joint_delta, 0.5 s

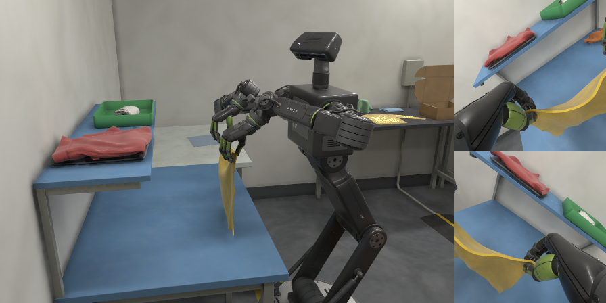R joints 79 20 -62 126 49 -114 87, 418 -18 1130, 8 10 -99, 100 -3 8, 2, tips 15 39 124, 21 56 125, 4 56 125, -13 51 122, -28 53 109. L joints 113 69 -97 131 73 -68 62, 432 210 1137, 8 -12 -99, -99 12 -9, 2, tips 15 -38 124, 21 -56 125, 4 -55 125, -12 -50 122, -27 -52 109. Torso joints 478. Base. Camera 719 1440 1574, -20 -93 -31, -98 22 -1

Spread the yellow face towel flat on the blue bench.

R500500500500500500500499t500500500i500499500m500500500r500501500l500500500 L500500500500500500500499t500500501i500501500m500500500r500500500l500500500
